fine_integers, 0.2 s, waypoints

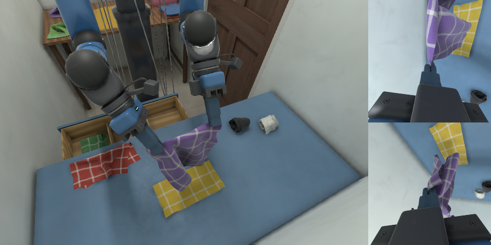R 637 -132 1054, 53 37 -76, -84 34 -42, 2. L 631 31 1071, 62 -4 -79, -78 14 -61, 2. Base. Camera 860 -170 1444, -55 27 -79, 41 91 2
63701,-13190,105389,-14916,19279,-481,228,63125,3088,107105,-16870,19706,-6231,164,0,0,0

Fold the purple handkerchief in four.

63349,-13575,104248,-15175,18500,277,534,63005,2376,108371,-17651,19089,-4905,0,1,6,2
